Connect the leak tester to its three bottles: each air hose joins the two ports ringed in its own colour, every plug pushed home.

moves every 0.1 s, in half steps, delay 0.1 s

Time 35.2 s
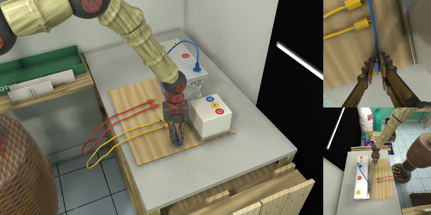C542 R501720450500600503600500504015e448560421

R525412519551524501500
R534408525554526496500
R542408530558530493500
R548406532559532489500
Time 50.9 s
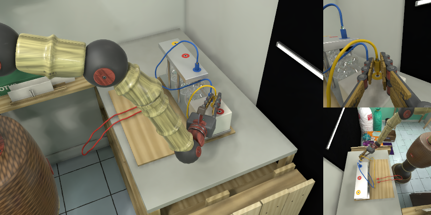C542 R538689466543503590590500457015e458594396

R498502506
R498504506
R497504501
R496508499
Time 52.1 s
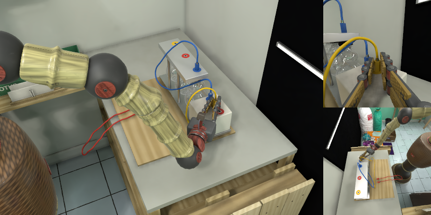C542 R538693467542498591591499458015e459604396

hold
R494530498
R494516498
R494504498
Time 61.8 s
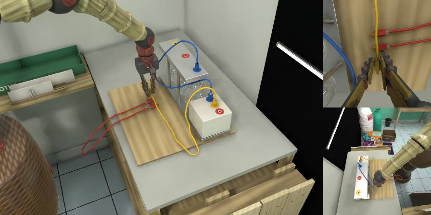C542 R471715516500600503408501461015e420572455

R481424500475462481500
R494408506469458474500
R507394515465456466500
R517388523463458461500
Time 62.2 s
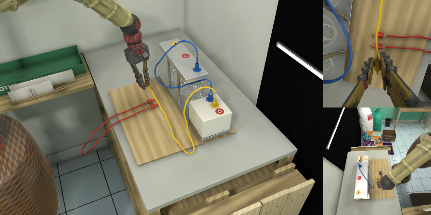C542 R468699517517598488423505436015e409562459

R531380532461462454500
R544380539461466450500
R556386545460470445500
R564390553461474442500
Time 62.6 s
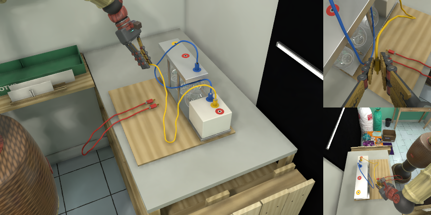C542 R475676524551582472445506417015e399561466

R569400556465476439500
R567410556469478438500
R562426554473480439500
R556442552476482443500
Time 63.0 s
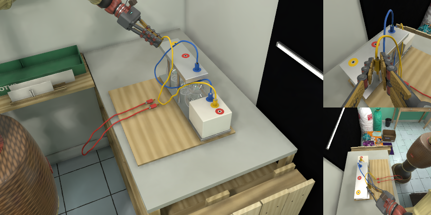C542 R489658536582546467461503408015e396574475

R545470546479484452500
R536494536482488460500
R527516526488490468500
R519528517492492476500
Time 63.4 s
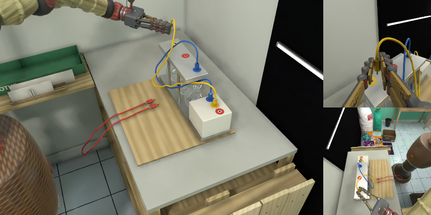C542 R498654546595515471471501404015e397595480

R513530511493494483500
R509526503494496487500
R504514499
hold
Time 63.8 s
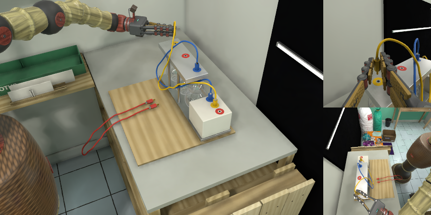C542 R501660549596503474474499404015e398608481

hold
hold
R498500493
R498504493
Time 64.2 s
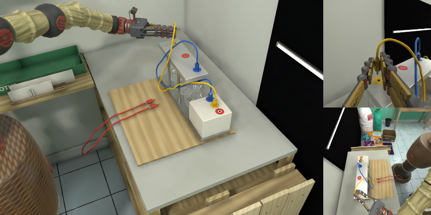C542 R501660549597502474474499403015e398608481

R496510492
R496510492
R496512492
R498510493
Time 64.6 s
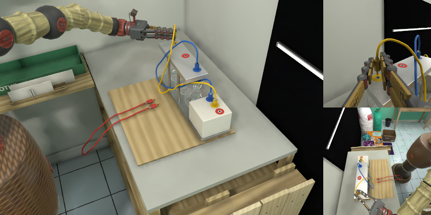C542 R500664549597502474474499403015e398610481

R501508492
R503506492
R503504492
R503502492
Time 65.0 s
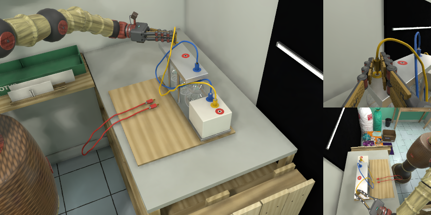C542 R501666549597503474474499403015e399612481

R500502494
R498506495
R498514495
R498524495
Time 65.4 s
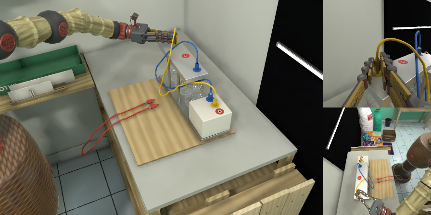C542 R501667549597502474474500403015e399615481

R498532495
R498538495
R498546495
R498554495
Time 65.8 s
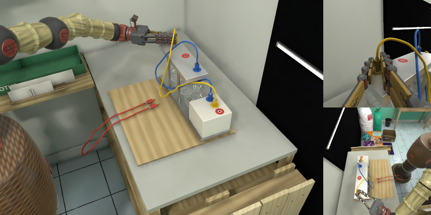C542 R501668549596500473473501404015e399622481

R498556495
hold
hold
hold
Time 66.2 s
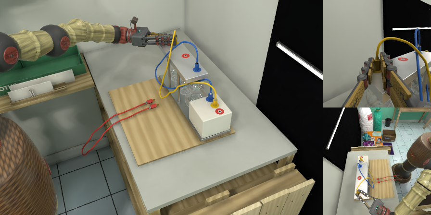C542 R501670549596498473473501404015e399626480

hold
R496530494
R496516494
R496506494
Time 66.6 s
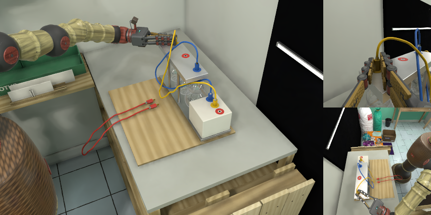C542 R501670549596499474474500404015e399623481

R496498494502500507510e498484499
R496496494502500505509e498498499
hold
hold
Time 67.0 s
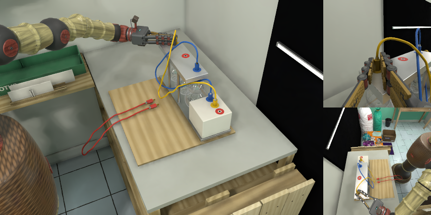C542 R501670549596502473473499404015e399619481

hold
hold
R492494493
R485484495503500503500
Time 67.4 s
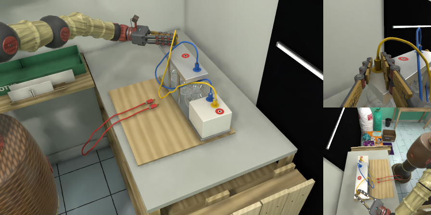C542 R501670549596502474474500404024e398617481

R478470496509502505500
R473454499513504507500
R470454496515506512500
R469456491519506517500
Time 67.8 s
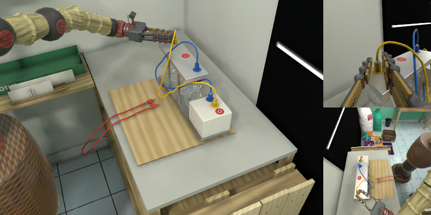C542 R496664549596508473472504404024e396605481

R467462484524510523506
R462482470527516531500
R456502457532520537500e496444486
R449522446536526542500
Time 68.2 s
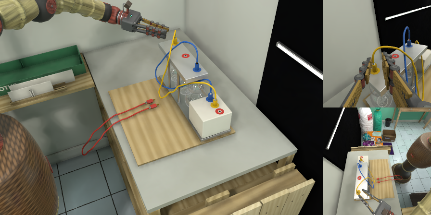C542 R489659546590530468463515408024e394587478

R446536438539532546500
R445548434545538546500
R446562432550544545500
R447572434553552542500
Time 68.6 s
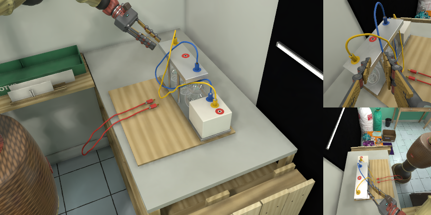C542 R478668533568564464437525426030e396571470

R450578438557560537500
R455580442559570532500
R464580445561578526500
R475580451559586519500
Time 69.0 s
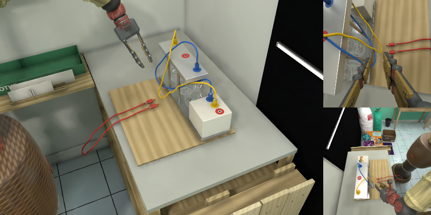C542 R468685522535590474408528473030e402563460

R484580454555594511500
R493574459550596507500
R501570462545596503500
R509562469540588501500
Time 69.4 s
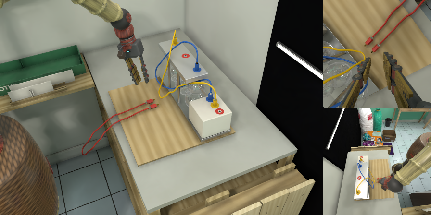C542 R466701513518598494412519545030e408563451

R510556472534578499500
R512546479528562499500
R508536484522546499500
R505520491513524498500
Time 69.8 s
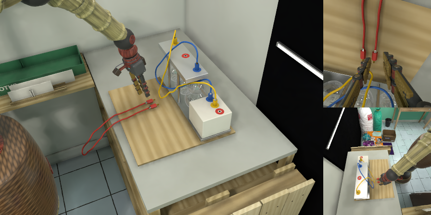C542 R468713509518598507447504585030e411567447

hold
hold
R499496497500500500500
hold
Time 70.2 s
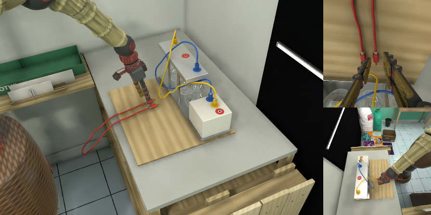C542 R468715508519598510453501588030e411568447

R499498497
R499502496499500502500
R498508495499500504500
R499516496499500504500
R499522497499502504500
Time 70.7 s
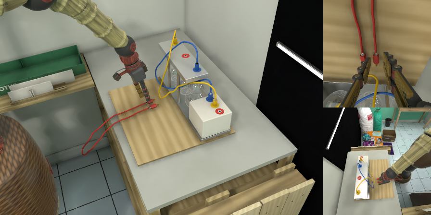C542 R468716508518598509453500588030e412570447

R499522497499502504500
R499518497
R499512496
R499504496502500501469
